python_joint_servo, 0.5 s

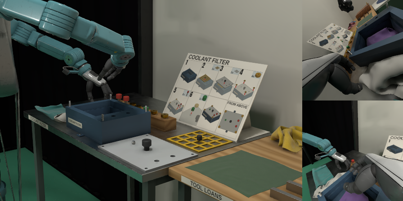R joints 46 78 -65 95 141 -46 -28, 397 -301 210, -29 64 -71, 91 42 0, 37, tips 15 21 124, 21 72 126, 4 73 126. L joints 63 2 -93 64 51 -33 19, 481 -114 62, 3 -6 -100, -57 82 -7, 43, tips 15 -18 124, 21 -76 125, 4 -76 125. Torso joints 417. Base. Camera -448 -1663 511, 60 76 -24, 79 -62 0
right.servo_j([0.799, 1.361, -1.137, 1.662, 2.452, -0.810, -0.488])
right.gripper.move(0.037)
right.move_thumb(0.015, 0.021, 0.124)
right.move_index(0.021, 0.072, 0.126)
right.move_middle(0.004, 0.073, 0.126)
left.servo_j([1.091, 0.037, -1.630, 1.112, 0.889, -0.582, 0.336])
left.gripper.move(0.043)
left.move_thumb(0.015, -0.018, 0.124)
left.move_index(0.021, -0.076, 0.125)
left.move_middle(0.004, -0.076, 0.125)
torso.move(0.417)
base.move(0.000, 0.000, 0.000)

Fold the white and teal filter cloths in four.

right.servo_j([0.800, 1.361, -1.138, 1.663, 2.450, -0.810, -0.486])
right.move_thumb(0.015, 0.020, 0.125)
left.servo_j([1.070, 0.000, -1.648, 1.033, 0.933, -0.544, 0.265])
left.gripper.move(0.044)
left.move_thumb(0.015, -0.017, 0.124)
